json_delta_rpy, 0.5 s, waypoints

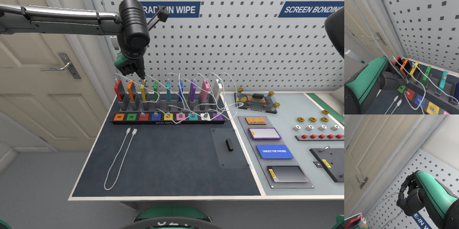R 537 140 520, 43 38 -82, 62 54 58, 0, tips 18 38 107, 20 52 108, 7 44 65, -10 42 57, -22 41 52. L 537 115 243, 23 -16 -96, -62 -78 -2, 0, tips 15 -40 126, 16 -54 126, 7 -44 64, -9 -41 57, -22 -41 52. Base. Head 0 43. Camera 117 -1 490, 67 0 -74, 0 -100 0

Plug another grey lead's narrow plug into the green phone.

{"right": {"position": {"x": 23.8, "y": 29.7, "z": -41.3}, "thumb": {"thumb_x": 0.4, "thumb_y": 4.5, "thumb_z": -2.6}, "index": {"index_x": -0.2, "index_y": -2.5, "index_z": -1.7}, "middle": {"middle_x": 0.0, "middle_y": 0.1, "middle_z": 0.0}, "ring": {"ring_x": 0.3, "ring_y": -0.2, "ring_z": 0.0}, "little": {"little_x": 0.5, "little_y": -0.4, "little_z": 0.0}}, "left": {"position": {"x": 12.1, "y": -5.3, "z": -0.6}, "rotation": {"roll": -0.1, "pitch": -0.5, "yaw": 6.2}, "thumb": {"thumb_x": 0.8, "thumb_y": -12.4, "thumb_z": -3.8}, "index": {"index_x": 1.8, "index_y": 12.8, "index_z": -4.0}, "middle": {"middle_x": 0.0, "middle_y": -0.7, "middle_z": -0.8}, "ring": {"ring_x": -1.2, "ring_y": -2.2, "ring_z": -1.2}, "little": {"little_x": 0.4, "little_y": 0.4, "little_z": 0.4}}, "base": {"forward": 0.0, "left": -0.2, "turn_left": 0.0}}
